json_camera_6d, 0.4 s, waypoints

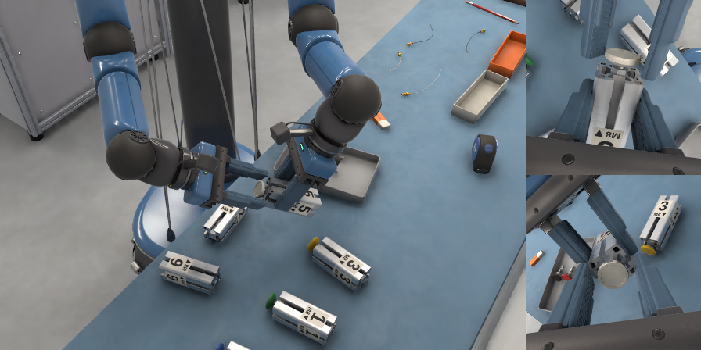R -10 24 960, 87 24 43, -7 93 -37, 44. L 33 32 980, -49 66 57, -17 -71 68, 40. Camera 870, 0 -69 -73
{"right": {"position": [-0.010, 0.024, 0.960], "rotation": [0.491, -0.288, -0.822, -0.073, 0.927, -0.368], "gripper": 0.044}, "left": {"position": [0.033, 0.032, 0.980], "rotation": [-0.855, -0.238, -0.461, -0.170, -0.711, 0.682], "gripper": 0.040}}

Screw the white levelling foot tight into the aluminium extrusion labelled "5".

{"right": {"position": [-0.025, 0.018, 0.953], "rotation": [0.497, -0.440, -0.748, 0.012, 0.865, -0.502], "gripper": 0.044}, "left": {"position": [0.033, 0.031, 0.979], "rotation": [-0.861, -0.228, -0.455, -0.170, -0.713, 0.680], "gripper": 0.000}}
